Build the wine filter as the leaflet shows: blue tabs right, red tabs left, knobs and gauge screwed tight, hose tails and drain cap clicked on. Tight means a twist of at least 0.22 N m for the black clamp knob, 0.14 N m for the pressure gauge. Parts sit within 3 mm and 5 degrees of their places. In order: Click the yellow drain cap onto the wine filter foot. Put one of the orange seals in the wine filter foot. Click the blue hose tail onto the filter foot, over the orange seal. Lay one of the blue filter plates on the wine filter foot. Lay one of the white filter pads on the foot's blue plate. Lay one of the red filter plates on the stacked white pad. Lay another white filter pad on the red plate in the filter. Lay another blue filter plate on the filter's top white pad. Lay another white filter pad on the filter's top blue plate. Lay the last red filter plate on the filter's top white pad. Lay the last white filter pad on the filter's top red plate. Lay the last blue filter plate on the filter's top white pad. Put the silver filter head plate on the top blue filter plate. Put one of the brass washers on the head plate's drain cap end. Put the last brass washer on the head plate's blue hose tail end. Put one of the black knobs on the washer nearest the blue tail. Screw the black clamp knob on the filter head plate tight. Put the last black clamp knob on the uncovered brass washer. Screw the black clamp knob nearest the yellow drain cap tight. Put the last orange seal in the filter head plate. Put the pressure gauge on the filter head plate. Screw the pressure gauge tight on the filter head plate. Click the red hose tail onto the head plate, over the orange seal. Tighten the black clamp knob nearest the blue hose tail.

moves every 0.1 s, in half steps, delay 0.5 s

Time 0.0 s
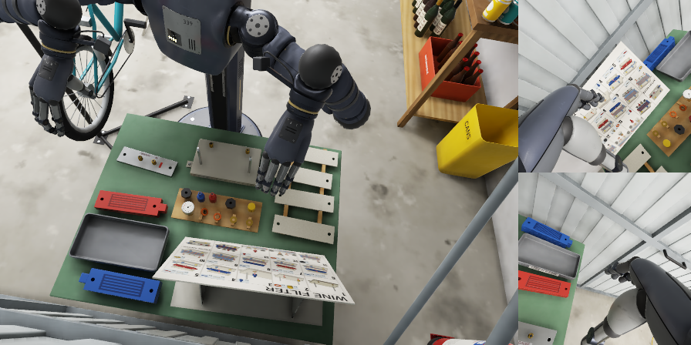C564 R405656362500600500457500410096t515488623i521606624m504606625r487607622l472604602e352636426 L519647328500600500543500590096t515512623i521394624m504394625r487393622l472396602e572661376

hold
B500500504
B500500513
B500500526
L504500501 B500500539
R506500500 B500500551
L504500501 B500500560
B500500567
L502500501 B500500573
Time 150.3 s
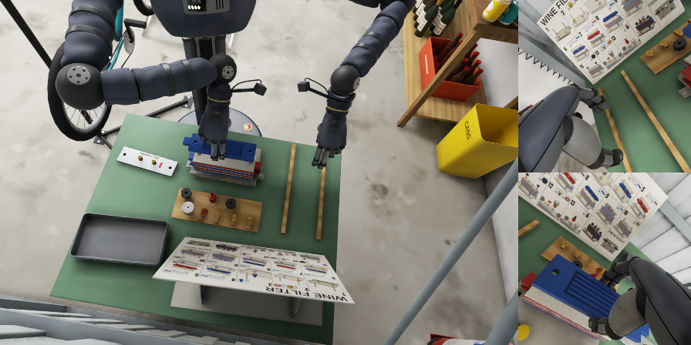C564 R489699367500600500485500401050t515514624i524579626m507579625r490542556l478542551e420635362 L559699366500600500514500599065t515493624i524413625m507413625r490460566l479461559e608638456

hold
R500500500498500499500
R500500500497500500500
R500502500497500500500
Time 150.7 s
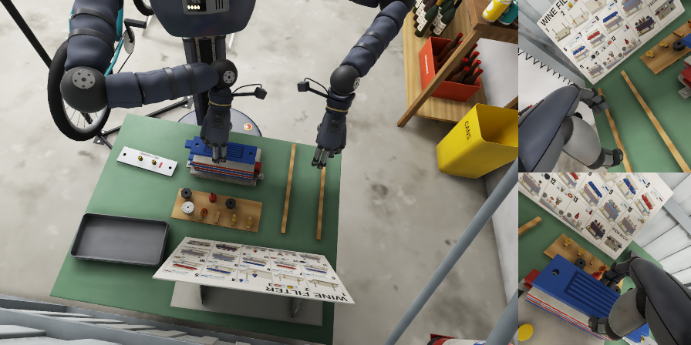C564 R489701367500600500485500401050t515514624i523579626m506579625r490543556l478542551e420636362 L559699366500600500514500599065t515493624i524413625m507413625r490460566l479461559e608638456

R500502500
R499502502498500499500
Rt501532492i499484497
R500500500497502500500
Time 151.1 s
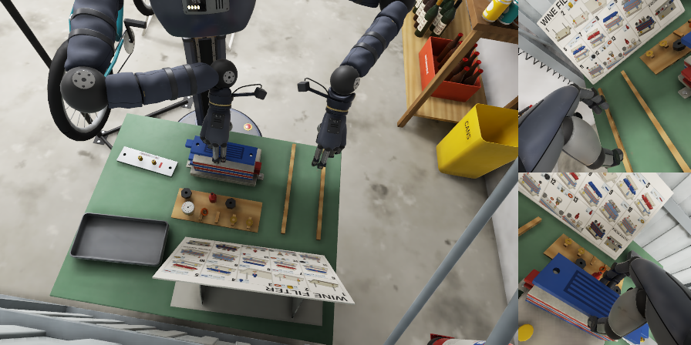C564 R489701367501600500485500401050t516514624i523579626m506579625r490543556l478542551e420637362 L559699366500600500514500599065t515493624i524413625m507413625r490460566l479461559e608638456

hold
R502500501500500500500
hold
hold
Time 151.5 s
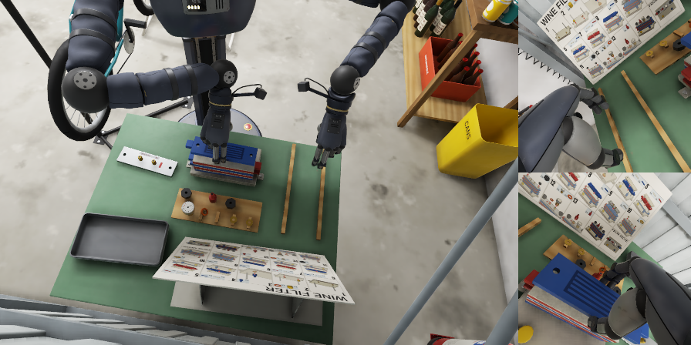C564 R489702367501600498485498401050t516514624i523579626m506579625r490543556l478542551e420637362 L559699366500600500514500599065t515493624i524413625m507413625r490460566l479461559e608638456

hold
hold
R500502500
R500504500
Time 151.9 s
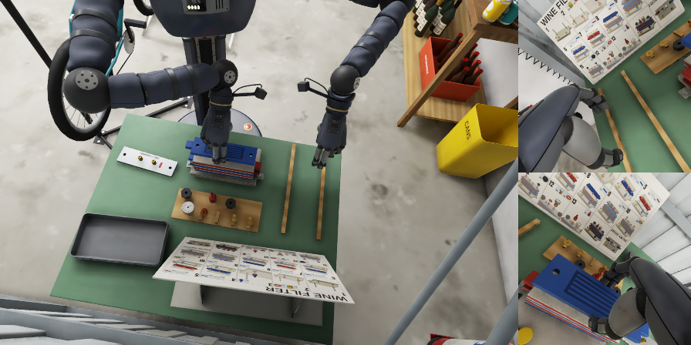C564 R489702367501600497484497401050t515514624i523579625m506579625r490543556l478542551e420637363 L559699366500600500514500599065t515493624i524413625m507413625r490460566l479461559e608638456

R500506500
R499506502
R499506502
R500504500500498500500
R500502500
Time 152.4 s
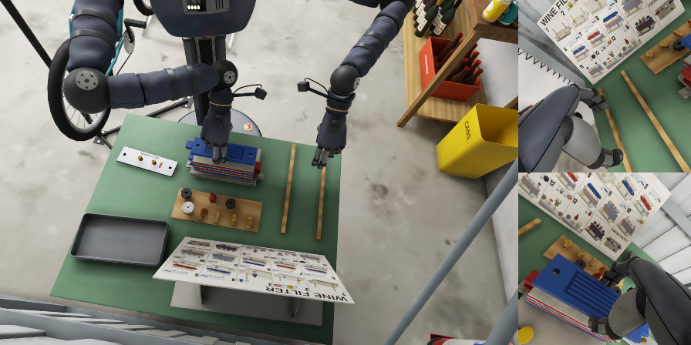C564 R489702367501600498484498401050t515514624i523579625m506579625r490543556l478542551e420637363 L559699366500600500514500599065t515493624i524413625m507413625r490460566l479461559e608638456

R498502499
hold
hold
hold
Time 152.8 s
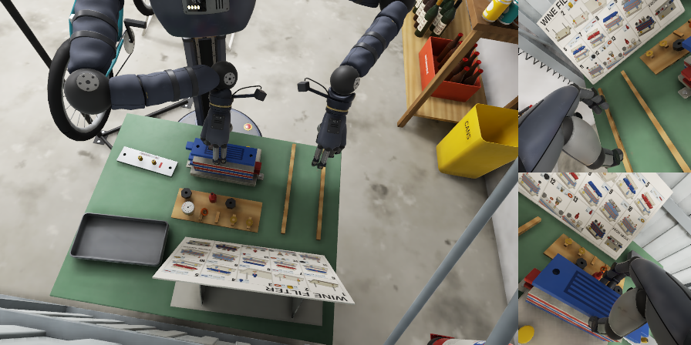C564 R489704367501600498485498401050t515514624i523579625m506579625r490543556l478542551e420638363 L559699366500600500514500599065t515493624i524413625m507413625r490460566l479461559e608638456

R500500500
R500502500
R500506500
R502510501
R500510503e507500501
R499510502
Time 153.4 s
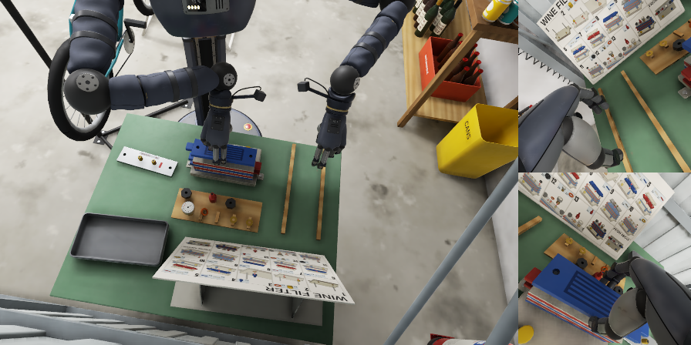C564 R489704367501600498485498401050t515514624i523579625m506579625r490543556l478542551e420638363 L559699366500600500514500599065t515493624i524413625m507413625r490460566l479461559e608638456

R498510499
R498512499
R499512502
R500510500
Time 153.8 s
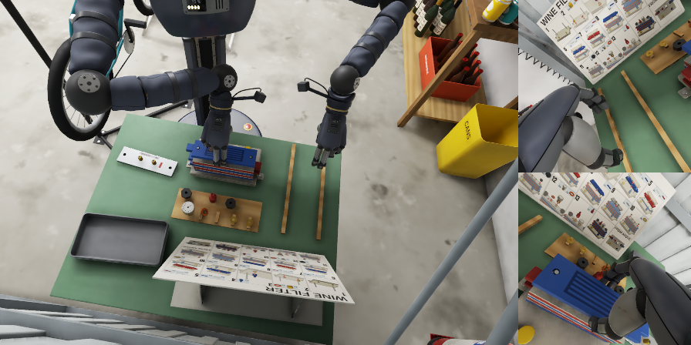C564 R489706367501600498485498401050t515514624i523579625m506579625r490543556l478542551e421639363 L559699366500600500514500599065t515493624i524413625m507413625r490460566l479461559e608638456

R500510500
R500510500
R500510500
R500510500
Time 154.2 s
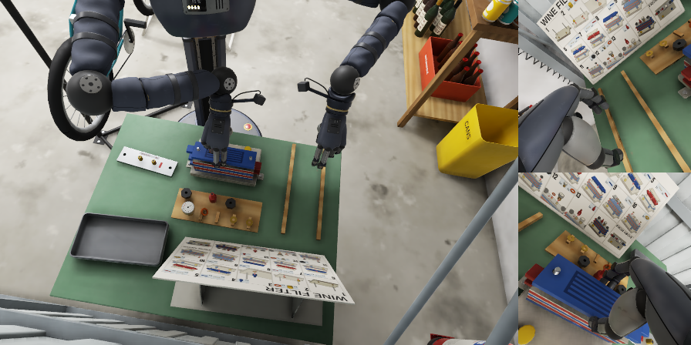C564 R489708367501600498485498401050t515514624i523579625m506579625r490543556l478542551e421640363 L559699366500600500514500599065t515493624i524413625m507413625r490460566l479461559e608638456

R500508500
R500504500
hold
R499500502
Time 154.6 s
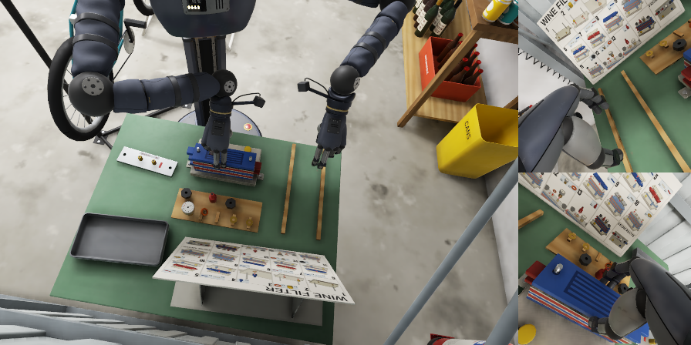C564 R489711367501600498485498401050t515514624i523579625m506579625r490543556l478542551e421642364 L559699366500600500514500599065t515493624i524413625m507413625r490460566l479461559e608638456

hold
hold
hold
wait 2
R499500502
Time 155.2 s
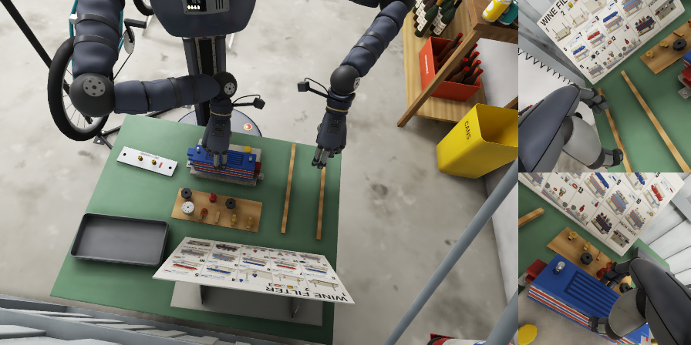C564 R489712367501600498485498401050t515514624i523579625m506579625r490543556l478542551e421642364 L559699366500600500514500599065t515493624i524413625m507413625r490460566l479461559e608638456

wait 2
Lt500501500i500499500m500501500
Lt500505501i498494501m499511498
Lt500511501i495487501m498534480
Lt500515499i494485499m499539461
Lt500513498i494489498m501527459
hold
Li498498499m501503490
Lm500501494
Lm500499495
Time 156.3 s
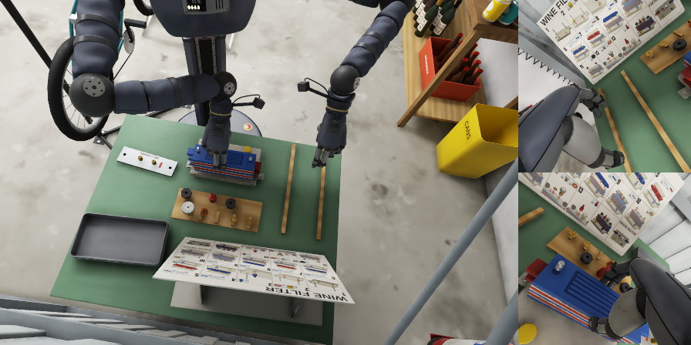C564 R489712367501600498485498401050t515514624i523579625m506579625r490543556l478542551e421642364 L559699366500600500514500599066t515502625i521402626m505440613r490460566l479461559e608638456

Rt501516498i499492499m500492498 Lm500499497
Rt499500500i500499500m500499500
Rt500499500i500501500m500501500
Rt500498500i500503500m500503500
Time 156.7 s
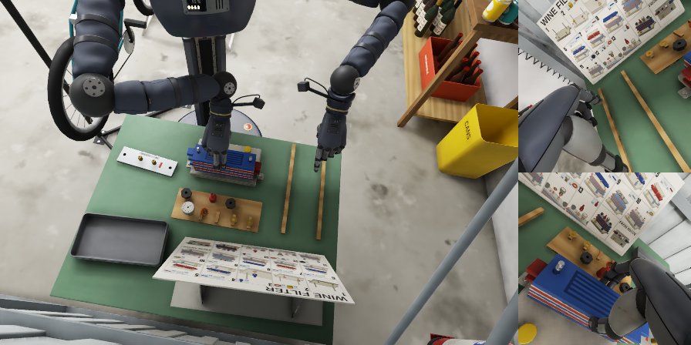C564 R489712367501600498485498401050t515514624i523579625m506579625r490543556l478542551e421642364 L559699366500600500514500599070t515512623i516397625m506457578r490460566l479461559e608638456

Rt500497500i500504500m500504500
Rt500492500i500507500m500507500r500499502l500499501
Rt500494500i500504500m500504500r500500504l501498505
Rt500497500r500499504l501499504
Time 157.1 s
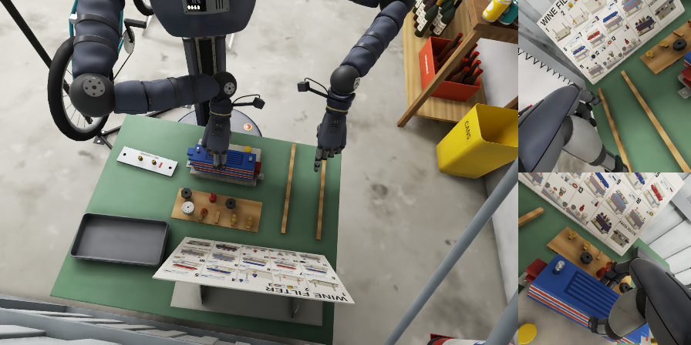C564 R489712367501600498485498401053t515512624i523580626m506580626r490543556l478542551e421642364 L559699366500600500514500599071t515512623i516397625m506456574r490460566l479461559e608638456

R497496500t500501500r501497504l501498504
R497488500r500498504l500499504
R486476501502492501500r500499505l500499504
R469464502502480501500e455462491
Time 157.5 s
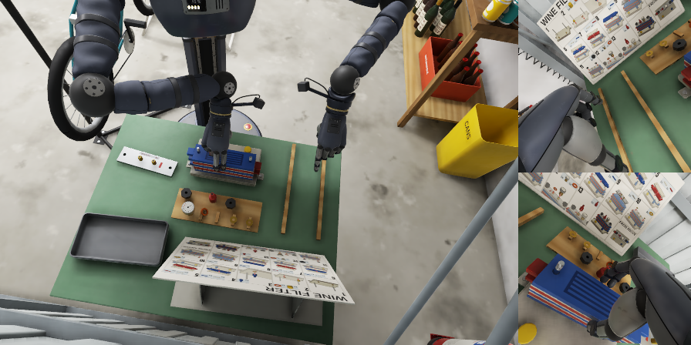C564 R489712367501600498485498401066t515506625i523587626m506587625r490542558l478541552e421642364 L559699366500600500514500599071t515512623i516397625m506456574r490460566l479461559e608638456

R448466503500464500500t500498500i500503500m500503500e424450493
R422476505500450500500e387446503
R405486506502440501500m500502500e357444520
R398492508502434501500e340446542
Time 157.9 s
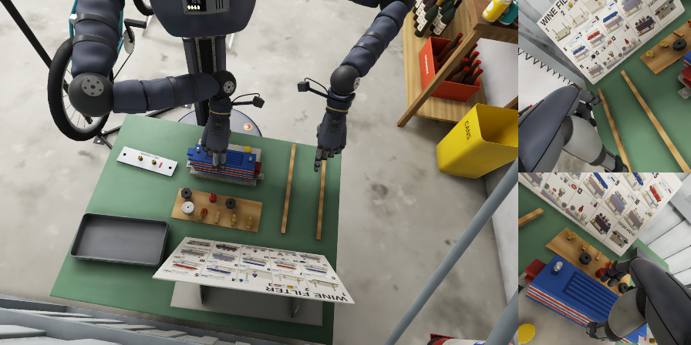C564 R488710367500600498487498401065t515506625i523587626m506587625r490540564l478539558e419641363 L559699366500600500514500599071t515512623i516397625m506456574r490460566l479461559e608638456

R400494509502434501500
R399496511503434500500e326470599
R403498509503434500500e338488622
R406502509502438501500e364496629
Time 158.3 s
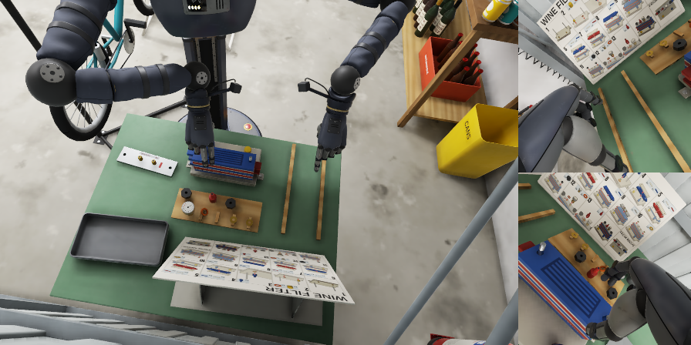C564 R473704368500600498521498402070t515505625i523589626m507589625r490540566l478539559e396629364 L559699366500600500514500599071t515512623i516397625m506456574r490460566l479461559e608638456

R413506507502444501500
R426516503501450498500
R438522502501456498500
R446538501500462500500
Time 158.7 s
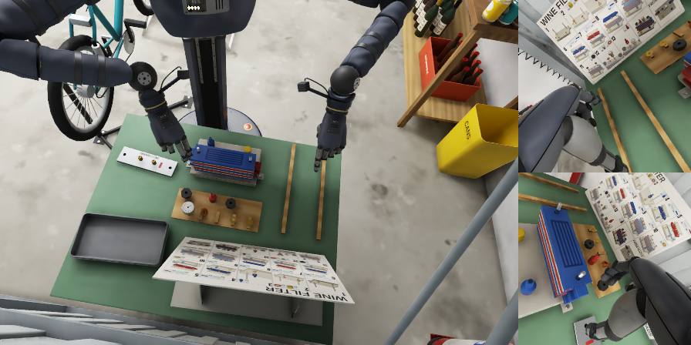C564 R451703370500600500565500424070t515505625i523589626m507589625r490540566l478539559e361622384 L559699366500600500514500599071t515512623i516397625m506456574r490460566l479461559e608638456

R452554501500466500500e496500507
R462564502500474500500e502516494
R475568502500484500500e507524485 Le500500500
R489556501e513524482
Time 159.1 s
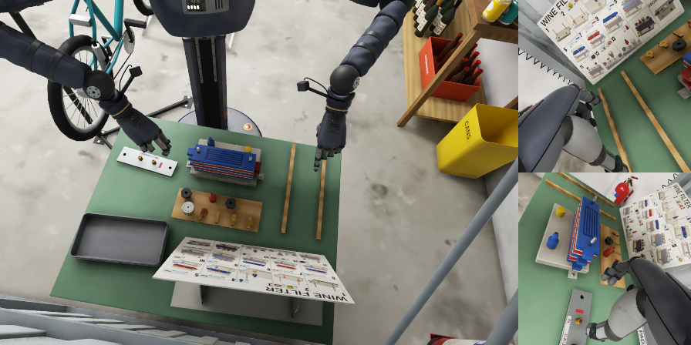C564 R435706372500600500589500454070t515505625i523589626m507589625r490540566l478539559e346619403 L559699367500600500514500599071t515512623i516397625m506456574r490460566l479461559e608638456

R496538502500496500500e509518487
R499518502e505512494
R500506500
hold
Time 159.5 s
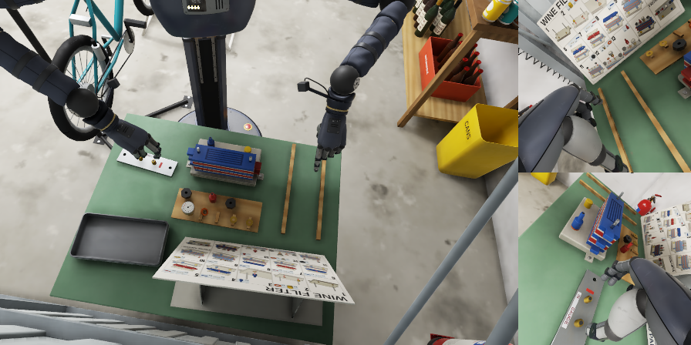C564 R427719372501600500596500471070t515505625i523589626m507589625r490540566l478539559e346621402 L559699366500600500514500599071t515512623i516397625m506456574r490460566l479461559e608638456

hold
hold
hold
hold
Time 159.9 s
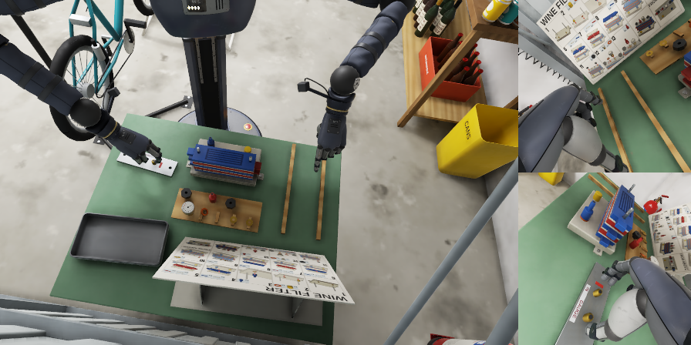C564 R426724372501600500596500473070t515505625i523589626m507589625r490540566l478539559e348624400 L559699367500600500514500599071t515512623i516397625m506456574r490460566l479461559e608638456

hold
R498500499
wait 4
Rt501497500i499503500m499492498
Rt500492500i496509500m498476488
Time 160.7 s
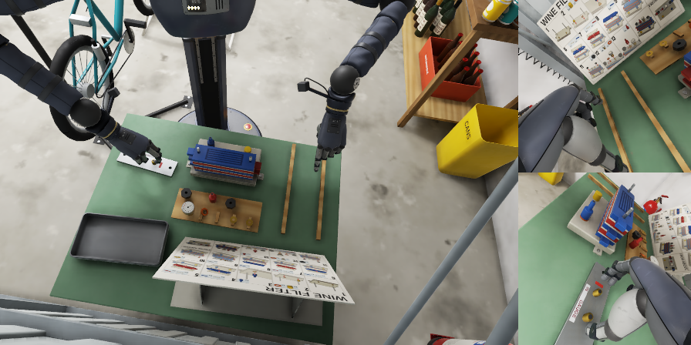C564 R426724372501600500596500473070t515505625i523589626m507589625r490540566l478539559e348624400 L559699366500600500514500599071t515512623i516397625m506456574r490460566l479461559e608638456

Rt500487499i493513499m499459467
Rt500487498i493512498m501467459
Rm501482465
Rm501495482
Rm500499492
hold
